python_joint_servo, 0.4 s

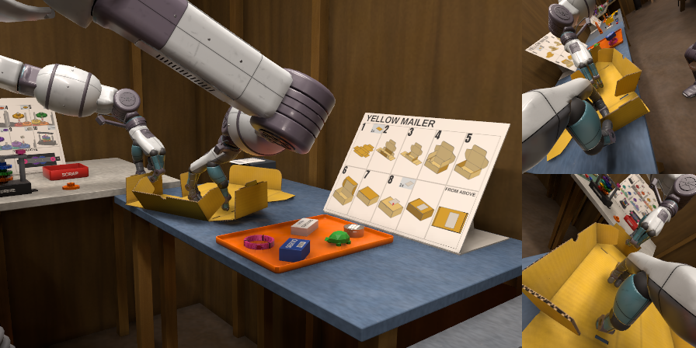R joints 63 38 -69 93 80 -51 -50, 654 -43 23, 15 1 -99, 2 100 2, 80, tips 21 6 153, 29 107 154, 6 107 154. L joints 78 49 -85 89 106 -54 -65, 653 186 52, 1 2 -100, 2 100 2, 0, tips 24 -46 133, 28 -65 134, 9 -56 80. Torso joints 529. Base. Camera -427 -907 362, 83 53 -19, 54 -84 0
right.servo_j([1.106, 0.663, -1.207, 1.621, 1.388, -0.895, -0.879])
right.gripper.move(0.080)
right.move_thumb(0.021, 0.006, 0.153)
right.move_index(0.029, 0.107, 0.154)
right.move_middle(0.006, 0.107, 0.154)
left.servo_j([1.363, 0.858, -1.484, 1.550, 1.843, -0.938, -1.134])
left.gripper.move(0.000)
left.move_thumb(0.024, -0.046, 0.133)
left.move_index(0.028, -0.065, 0.134)
left.move_middle(0.009, -0.056, 0.080)
torso.move(0.529)
base.move(0.000, 0.000, 0.000)

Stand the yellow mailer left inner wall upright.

right.servo_j([1.092, 0.655, -1.212, 1.593, 1.394, -0.883, -0.908])
right.gripper.move(0.079)
right.move_thumb(0.022, 0.008, 0.153)
right.move_index(0.030, 0.107, 0.155)
right.move_middle(0.006, 0.108, 0.154)
left.servo_j([1.538, 0.745, -1.622, 1.634, 1.575, -1.068, -0.754])
left.move_thumb(0.026, -0.060, 0.126)
left.move_index(0.031, -0.053, 0.127)
